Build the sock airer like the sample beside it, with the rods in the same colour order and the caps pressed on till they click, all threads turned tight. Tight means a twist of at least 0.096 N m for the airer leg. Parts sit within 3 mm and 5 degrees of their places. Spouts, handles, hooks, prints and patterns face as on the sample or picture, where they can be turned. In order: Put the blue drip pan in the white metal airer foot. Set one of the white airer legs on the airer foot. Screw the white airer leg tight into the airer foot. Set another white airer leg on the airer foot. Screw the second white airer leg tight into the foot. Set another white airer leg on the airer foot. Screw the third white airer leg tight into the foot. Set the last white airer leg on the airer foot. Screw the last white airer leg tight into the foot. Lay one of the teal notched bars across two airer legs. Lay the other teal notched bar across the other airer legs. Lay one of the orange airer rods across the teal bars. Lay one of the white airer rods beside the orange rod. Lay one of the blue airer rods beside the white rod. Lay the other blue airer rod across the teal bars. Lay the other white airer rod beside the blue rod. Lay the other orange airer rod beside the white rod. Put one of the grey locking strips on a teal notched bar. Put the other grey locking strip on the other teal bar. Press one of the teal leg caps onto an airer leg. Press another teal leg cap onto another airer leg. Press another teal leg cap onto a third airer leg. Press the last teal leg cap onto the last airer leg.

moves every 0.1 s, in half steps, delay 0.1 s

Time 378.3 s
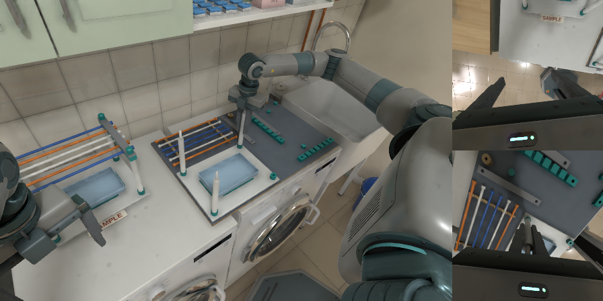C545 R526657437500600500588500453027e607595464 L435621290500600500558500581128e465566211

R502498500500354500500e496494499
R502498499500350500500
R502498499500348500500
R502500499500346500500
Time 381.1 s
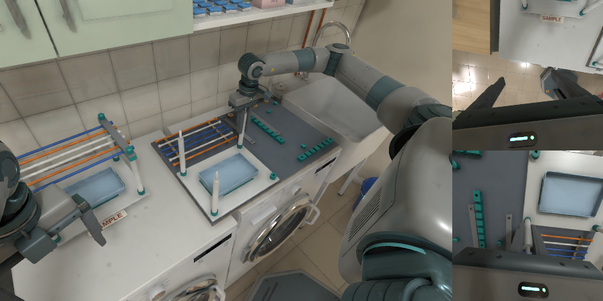C545 R526657437500600500408500461017e607591464 L435621290500600500558500581128e465567211

R502498500500652500500
R502498500500654500500
R502498500502654500500
R502498500502654500500e494504499
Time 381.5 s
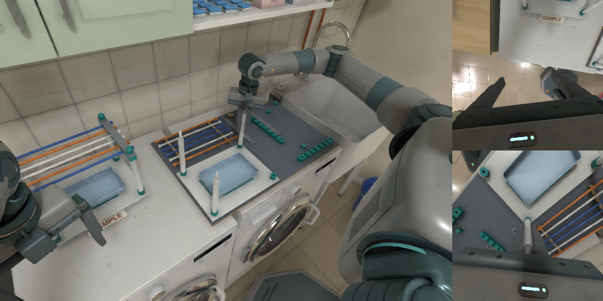C545 R526657437500600500409500542017e607593464 L435621290500600500558500581128e465567211

R502498500500654500500
R502498500500654500500
R502498500500654500500
R502498500500652500500e494500499
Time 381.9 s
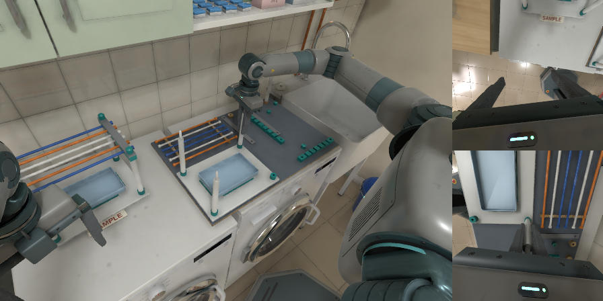C545 R526657437500600500471500596017e607594464 L435621290500600500558500581128e465567211

R502498500500652500500
R502498500500652500500
R502498500500654500500
R502498500500654500500
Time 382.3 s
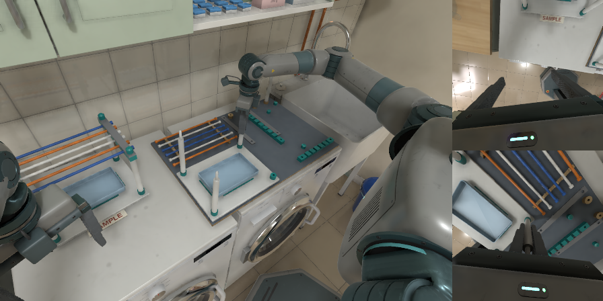C545 R526657437500600500551500586017e607594464 L435621290500600500558500581128e465567211

R502498500500654500500
R502498500500654500500e494502499
R502498500500654500500
R502498500500654500500
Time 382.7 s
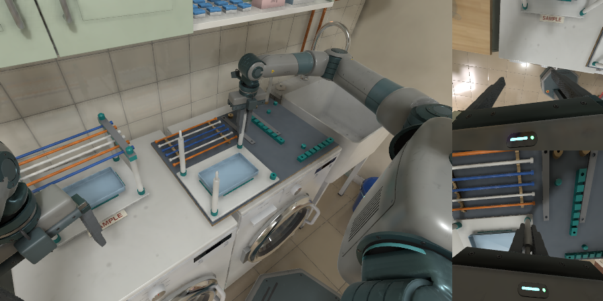C545 R526657437500600500598500520017e607595464 L435621290500600500558500581128e465567211

R502498500500646500500
R502498500500606500500
R502498500500562500500
hold
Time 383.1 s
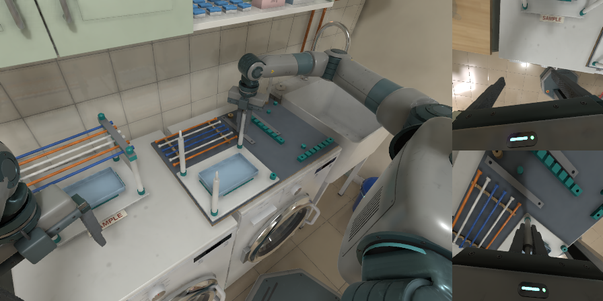C545 R526657437500600500587500451017e607596464 L435621290500600500558500581128e465567211

hold
hold
hold
R502498500500454500510
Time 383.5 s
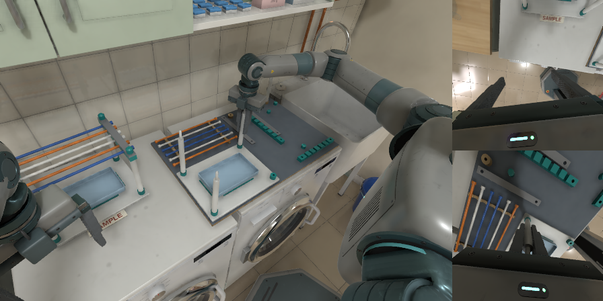C545 R526657437500600500583500445017e607596464 L435621290500600500558500581128e465567211

R502498500500406500500
R504498501500368500500e498492500
R504498499500354500500
R504498499500350500500
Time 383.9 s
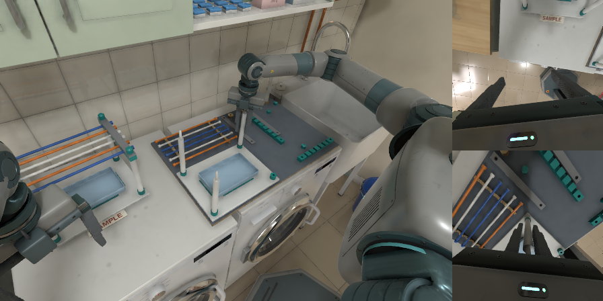C545 R526657437500600500599500489027e607595464 L435621290500600500558500581128e465566211

R502498499500348500500
R502498500500346500500
R502498500500346500500
R502498500498346500500e500490502
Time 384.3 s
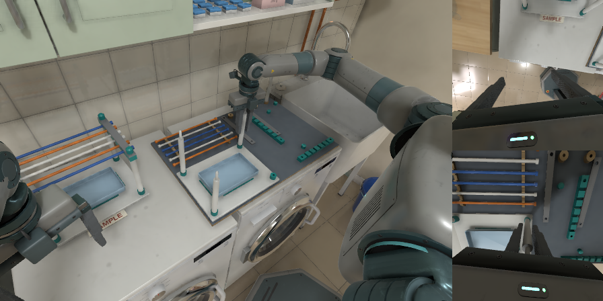C545 R526657437500600500575499566027e607594464 L435621290500600500558500581128e465566211

R502498499498348500500
R502498500500348500500
R502498499500348500500
R502498499500346500500
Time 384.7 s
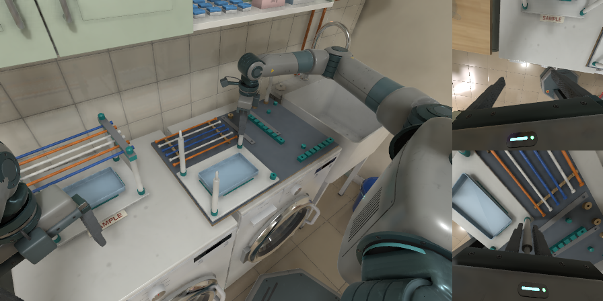C545 R526657437500600500502500600027e607593464 L435621290500600500558500581128e465567211

R502498499500346500500
R502498500500346500500
R502498500498346500500e496496499
R502500500498346500500
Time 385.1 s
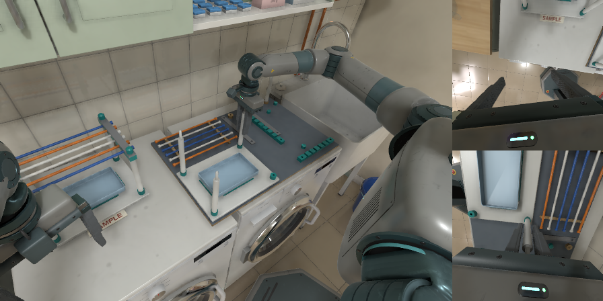C545 R526657437500600501427500568027e607593464 L435621290500600500558500581128e465567211

R502498500500348500500
R502500499500348500500
R502498499500348500500e496494499
R502498499500346500500
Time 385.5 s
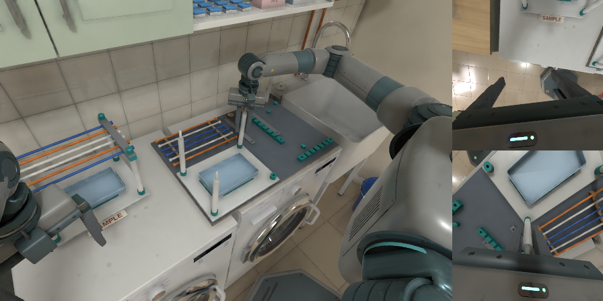C545 R526657437500600500400500492027e607592464 L435621290500600500558500581128e465566211

R502498500500346500500
R504500501500346500500
R504498501500362500500
R502498499500440500500
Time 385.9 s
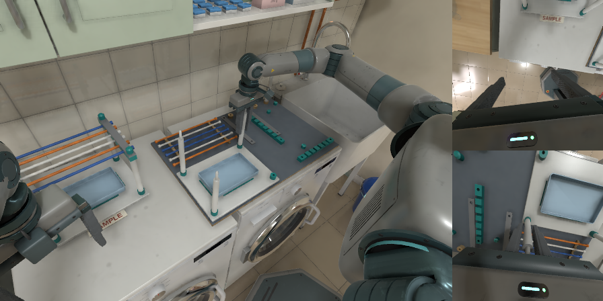C545 R526657437500600500439500421027e607591464 L435621290500600500558500581128e465566211

R502498499500530500487e496498501
R502498499500602500500
R502498500500636500500
R502498500500648500495
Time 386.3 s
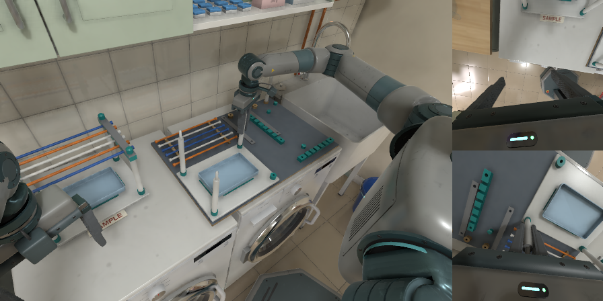C545 R526657437500600500431500428017e607591464 L435621290500600500558500581128e465567211

R502498500500652500500
R502498500500652500500
R502498500500654500500e496500499
R502498500500654500500
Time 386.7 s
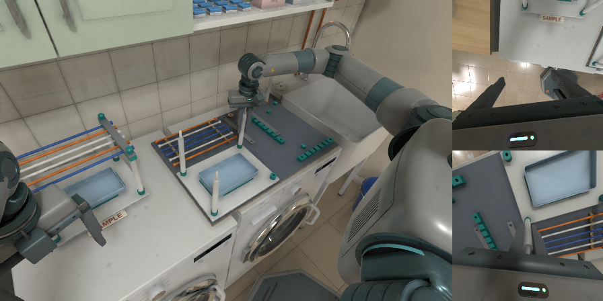C545 R526657437500600500400500501017e607593464 L435621290500600500558500581128e465567211

R502498500500654500500
R502498500500654500500
R502498500500652500500
R502498500500652500500
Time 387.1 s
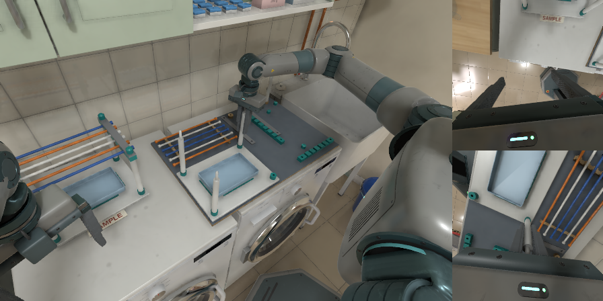C545 R526657437500600500434500575017e607593464 L435621290500600500558500581128e465567211

R502498500500652500500e496502499
R502498500500654500500
R502498500500654500500
R502498500500654500500
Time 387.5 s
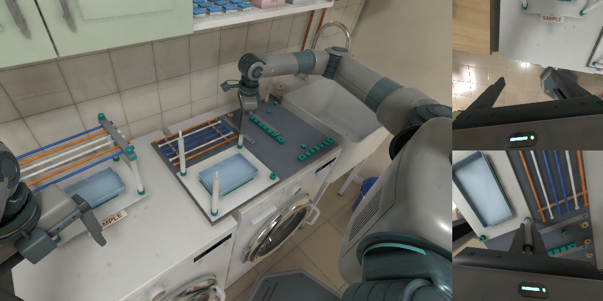C545 R526657437500600500511500599017e607594464 L435621290500600500558500581128e465567211

R502498500500654500500
R502498500500654500500e496502499
R502498500500654500500
R502498500500652500500
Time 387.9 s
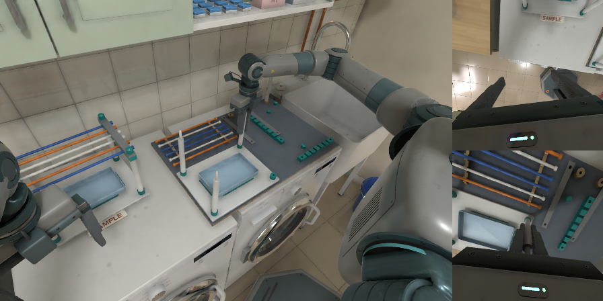C545 R526657437500600500581500558017e607594464 L435621290500600500558500581128e465567211

R502498500500652500500
R502498500500652500500
R502498500500646500500
R502498500500608500500
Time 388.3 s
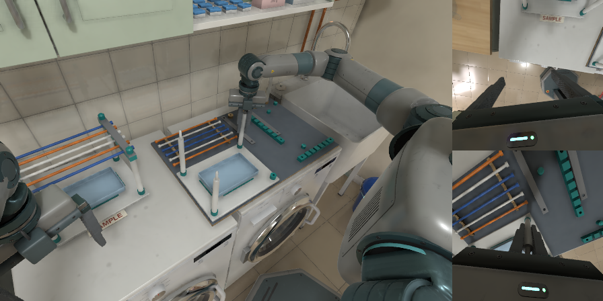C545 R526657437500600500598500479017e607596464 L435621290500600500558500581128e465567211

hold
R502498500500526500500
hold
hold
